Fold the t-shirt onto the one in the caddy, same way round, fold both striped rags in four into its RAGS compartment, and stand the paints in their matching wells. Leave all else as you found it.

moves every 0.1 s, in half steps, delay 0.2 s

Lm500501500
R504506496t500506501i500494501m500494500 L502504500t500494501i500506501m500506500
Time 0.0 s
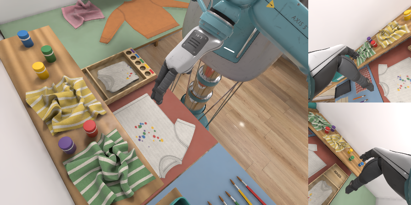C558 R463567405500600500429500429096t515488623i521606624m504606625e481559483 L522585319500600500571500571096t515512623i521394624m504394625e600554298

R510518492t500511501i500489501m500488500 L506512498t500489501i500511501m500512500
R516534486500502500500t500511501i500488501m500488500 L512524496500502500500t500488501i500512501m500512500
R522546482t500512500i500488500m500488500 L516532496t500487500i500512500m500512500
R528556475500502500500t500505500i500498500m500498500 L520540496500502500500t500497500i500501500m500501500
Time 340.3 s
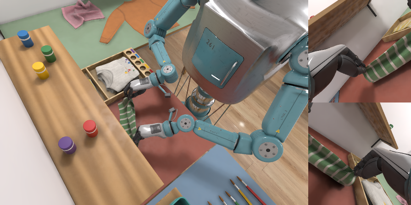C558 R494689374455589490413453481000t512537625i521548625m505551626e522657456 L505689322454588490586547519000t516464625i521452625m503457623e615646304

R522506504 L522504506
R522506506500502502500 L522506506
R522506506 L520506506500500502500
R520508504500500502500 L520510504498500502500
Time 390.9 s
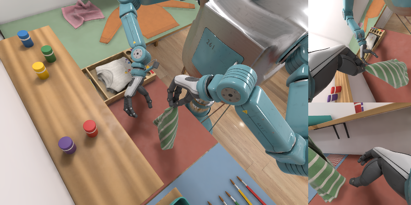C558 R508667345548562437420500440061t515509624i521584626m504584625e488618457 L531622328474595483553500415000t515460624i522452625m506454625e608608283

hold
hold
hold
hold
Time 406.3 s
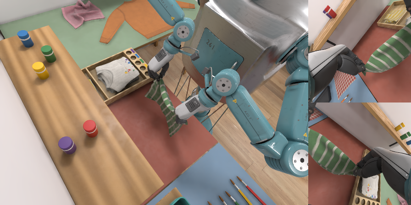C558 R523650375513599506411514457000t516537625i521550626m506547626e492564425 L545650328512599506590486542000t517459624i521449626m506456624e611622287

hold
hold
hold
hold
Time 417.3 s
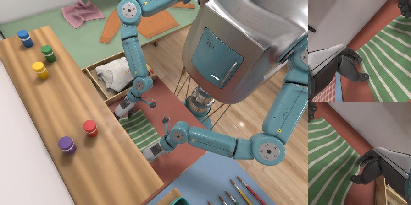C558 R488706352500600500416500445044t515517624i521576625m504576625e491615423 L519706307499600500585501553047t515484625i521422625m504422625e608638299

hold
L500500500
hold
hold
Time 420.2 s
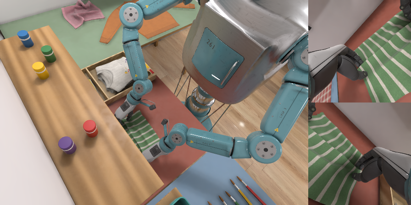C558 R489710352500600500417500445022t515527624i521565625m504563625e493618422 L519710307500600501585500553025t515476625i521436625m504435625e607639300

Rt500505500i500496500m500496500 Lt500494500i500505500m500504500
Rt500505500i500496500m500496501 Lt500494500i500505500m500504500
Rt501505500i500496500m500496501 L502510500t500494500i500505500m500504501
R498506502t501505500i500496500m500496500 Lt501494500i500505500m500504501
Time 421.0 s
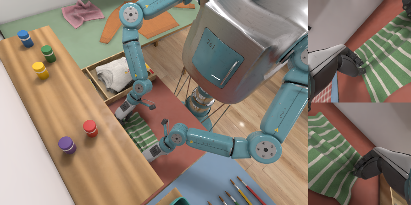C558 R488710352500600500417501445005t515535625i521556626m504553625e493618422 L519710307500600501585499553005t515466625i521447626m504446626e607639300

Ri500493499m500494500 Li500502500m500506500
Rt501511497m500497498 Lt501489497i499504499m500501499
R500508502t502523492i499489495m500496496 Lt502478493i498510496m500503497
Rt503533487i498484492m501493495 Lt504468487i498517492m501506495
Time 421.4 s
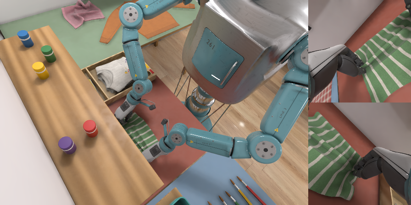C558 R488710352500600500417500445001t515534625i521550626m504549626e493618422 L519710307500600501585500553000t515466625i521450626m504452626e607639300

Rt503534485i498482490m501491494 Lt504467485i498519490m501508495
hold
Rm500489494
hold
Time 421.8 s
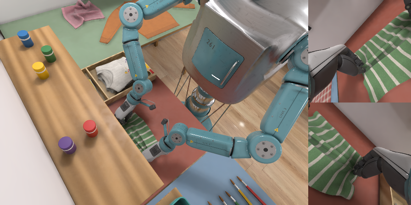C558 R489710352501600500417501445000t515538625i521552626m505552626e493618422 L519710307500600501585500553000t515463625i521450626m505451625e607639300

R498506502
R498500502 L504502498
R498492502 L504494498
R500478502500502502500 L502482500
R502466504 L502470500498498500500
R504462504 L502462500
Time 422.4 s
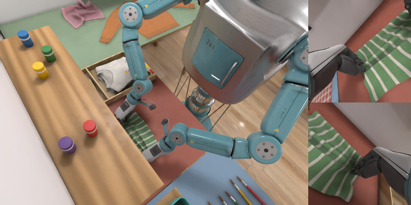C558 R489709352501600500417501445000t515538625i520552626m504552626e492617423 L519709307500600501585499553000t516462625i522449626m505451624e607639300

R504460504 L502458502
R504460506e488470506 L504460502500498500500
R506460506500502500500 L504462504
R510462508502504498500 L504462504500502498500
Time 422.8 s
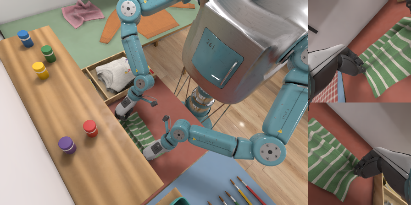C558 R489702353500600500416500445000t515538625i520552626m504552626e490613425 L519702308500600500584500554000t516462625i522449626m505451624e608637298

R512462508504506496500 L506460504502506496500
R512460510504508496500 L506458506502506494500
R516458512502508496500 L508460508504506494500e498474484
R520460516502506494500 L508460508504508494500
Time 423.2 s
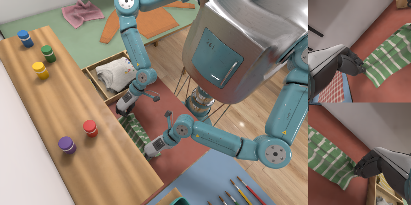C558 R491693355501600501415501448000t515538625i520552626m504552626e488607426 L521693309501600500585499553000t516462625i522449626m505451624e609634295

R522462516504506494500e494472504 L510462508502508494500
R522464516504508496500 L510464510502506496500
R524468518504508496500i499480491 L510468510502506496500
R526474517502508494500 L510474510504508494500
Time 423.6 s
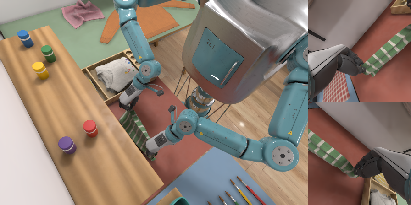C558 R495684358505600503412505452000t515538625i520552626m504552626e487602428 L523685311505600502587494548000t516462625i522449626m505451624e609629292

R526482517502506494500 L512480510504508494500
R526488517504508496500 L512486512502508496500
R526492517504508496500 L512492512502508496500
R528494517502508494500 L514494512502508494500
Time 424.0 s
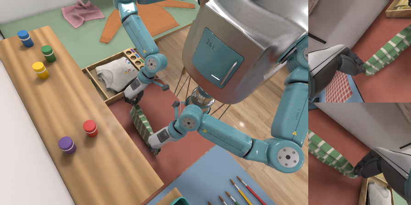C558 R501678361508600504410509457000t514538625i520552626m504552626e486600429 L525679313509599504590490543000t516462625i522449626m505451624e610627290

R530494519502508494500e500496498 L516494512502508494500
R532496519502508494500 L516496514502508494500
R532496517502508494500 L518496514502508494500
R534496519504510494500 L520496514502510494500
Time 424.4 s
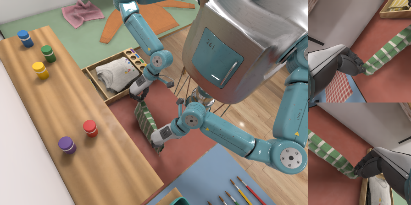C558 R507677365512599505408513463000t514538625i520552626m504552626e486599429 L528677315513599504592486538000t516462625i522449626m505451624e610625289

R536496521504510496500 L520496514502510496500
R536498521502508496500 L522498516502508496500
R538498519502508494500 L522498516502508494500
R540498521502508494500e504504490 L522498516502510494500
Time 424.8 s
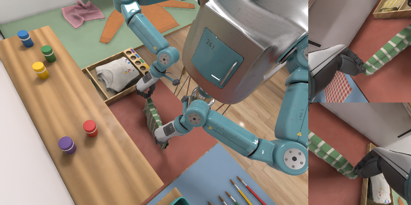C558 R515676370516598506406517470000t514538625i520552626m504552626e486601428 L532676318517598505593483531000t516462625i522449626m505451624e612625288

R540500521502508494500 L524498516502508494500
R538500519502508496500 L524500516502508494500
R534500517502508496500 L522500516502508496500
R526500515502506496500 L516500512502506498500
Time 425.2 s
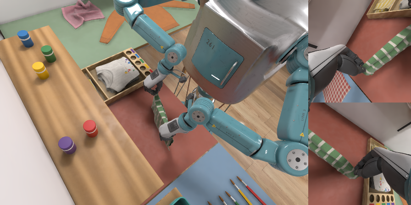C558 R523675374521598505405521475000t514538625i520552626m504552626e487602426 L538676322521598505594478525000t516462625i522449626m505451624e614624288

R520500512 L512500508502504498500
R510500506502502498500 L506500506
R504500502
hold
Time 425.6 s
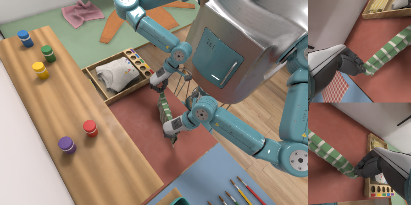C558 R529675377523597505405524480000t514538625i520552626m504552626e488605424 L542676324523597505595476521000t516462625i522449626m505451624e615624287

hold
hold
hold
hold
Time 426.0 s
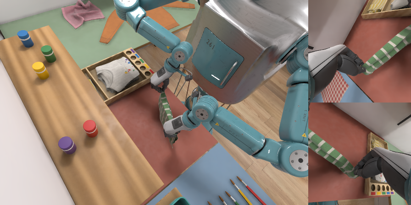C558 R530675377524597506405524480000t514538625i520552626m504552626e488605424 L542676325524597505595476520000t516462625i522449626m505451624e615624287

hold
hold
hold
hold
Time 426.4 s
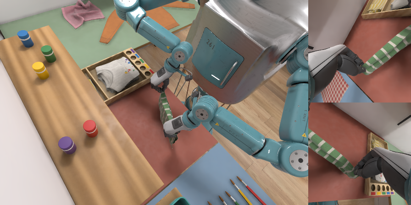C558 R530675377524597506405524480000t514538625i520552626m504552626e488605424 L542676325524597505595476520000t516462625i522449626m505451624e615624287

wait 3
R498504500 L498504498500500498500
R494508498500500498500 L494508498
R490512496500500496500 L488512498502500496500
R488516496500500496500 L486514498502500496500e482498502
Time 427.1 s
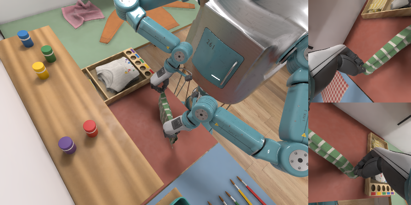C558 R530676377524597506405525480000t514538625i520552626m504552626e488605424 L542676324524597505595475521000t516462625i522449626m505451624e615624287

R486520496498498494500 L484516498502500494500
R484520498500498494500e494500516 L482518496502500494500
R482520498500500494500 L482520496500500494500
R482520494500500494500 L484520496500500494500
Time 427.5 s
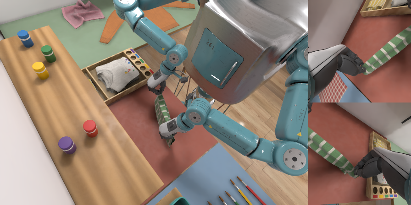C558 R527679376528596506406528479000t514538625i520552626m504552626e487606427 L538679324528596506594471520000t516462625i522449626m505451624e612624288

R482520494502500494500 L482520496502500496500
R482520496502500494500 L482520496502500496500
R484522496500500494500 L484522496500500494500
R484522498500500494500 L484522496500500494500
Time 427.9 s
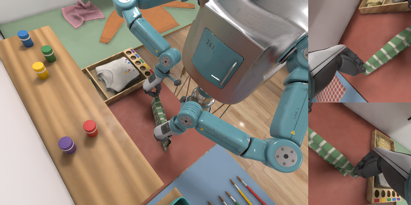C558 R523684376532595507408532480000t514538625i520552626m504552626e487607430 L535684323532595507592467520000t516462625i522449626m505451624e607626290

R484522498502500494500 L484522496502500494500
R486522496502500494500 L486522496502500496500
R486522496 L486522496500500496500
R486522496500500496500 L486522496500500496500
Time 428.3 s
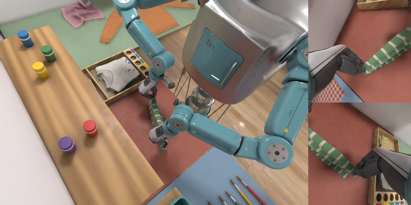C558 R520688375536593508409537480000t514538625i520552626m504552626e486609433 L532688323536593508591463520000t516462625i522449626m505451624e603627293

R482520496500500496500 L484520496502500496500
R482518496500500496500 L482518496502500496500
R480516496500502496500e500498502 L478516496500500496500
R478516496502502496500 L478516496500500496500
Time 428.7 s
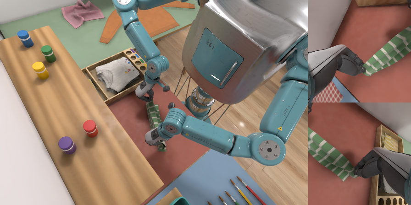C558 R517693374539592508410540480000t514538625i520552626m504552626e487611434 L528693322539592509589460519000t516462625i522449626m505451624e599629296

R478516494502500496500 L478516494500500496500
R478516494500500496500 L478516494
R478516494500500496500 L478516496500500498500
R478516496500500496500 L478516496502500496500
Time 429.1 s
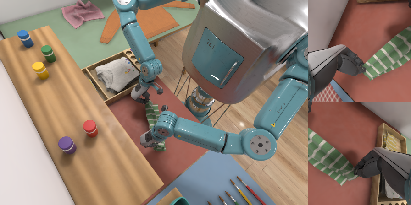C558 R512696373542590509412543481000t514538625i520552626m504552626e487611434 L524696321542590509588457519000t516462625i522449626m505451624e594629299

R478516496500500496500 L478516494502500496500
R478516494500500496500 L478516494500500496500
R480516494502500496500 L478516496500500496500
R480514496 L478516496
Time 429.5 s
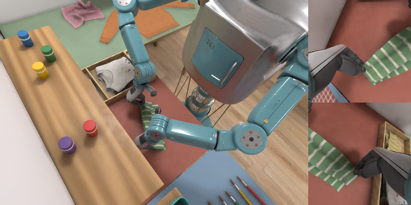C558 R508700372545589509413545481000t514538625i520552626m504552626e487612435 L519700320545589510587454519000t516462625i522449626m505451624e589629304

R478514496500500496500 L478514494500500498500
R478514494 L480514494500500498500
R478514494500500498500 L478514494500500498500
R478514494 L478514494500500498500
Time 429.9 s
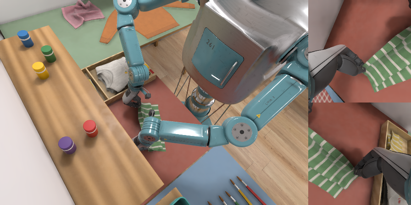C558 R503703371547588509414548481000t514538625i520552626m504552626e487614435 L515703319547588510586452519000t516462625i522449626m505451624e583629309

R480512496500500498500 L478512496i497520491
R482510496 L480510496500500500500
R486508496 L486506496
R490506496 L490506498i497519490
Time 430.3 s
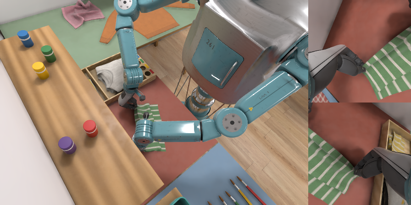C558 R499706371548587510415549481000t514538625i520552626m504552626e488615434 L510706318548587510585451519000t515462625i522450626m505451624e577628316

R494502498502500500500 L494504500500500498500
R498500500
hold
Lt503469486
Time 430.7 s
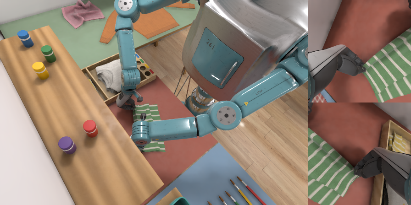C558 R497707370549587510415550482000t514538625i520552626m504552626e489616433 L508707318549586511584450519000t516462625i522449626m505451624e572627322

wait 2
R504496502500500502500 L504496500500500502500
R508492502498500504500 L508490500498500506500
R514486504498500508500e494486502 L514486502498500508500
R518480504498500510500 L520482504498502510500
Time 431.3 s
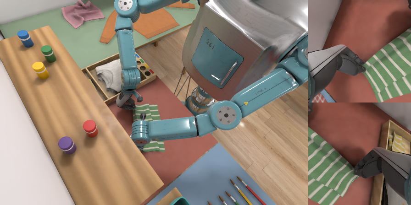C558 R497706370548587510415549482000t514538625i520552626m504552626e488616433 L508706318549587511585450519000t516461625i522449626m505451624e573627321

R520476504498500512500 L522476504498502512500e549502443
R520474506498500514500 L520472506498500514500e547496449
R520472506498500514500 L518470506498500516500
R518470504496500514500 L518470506498500516500
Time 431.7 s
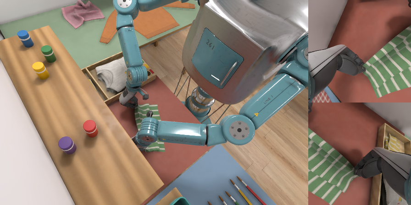C558 R500703371542591509412542481000t514538625i520552626m504552626e487613434 L512703318542590508588457519000t516461625i522449626m505451624e583629309

R518470504496500514500 L520470504498500514500
R518470504498500516500i499480490 L520470504496500514500
R516468504498500516500 L516468504496500516500
R514468504496500516500 L514468504498500516500
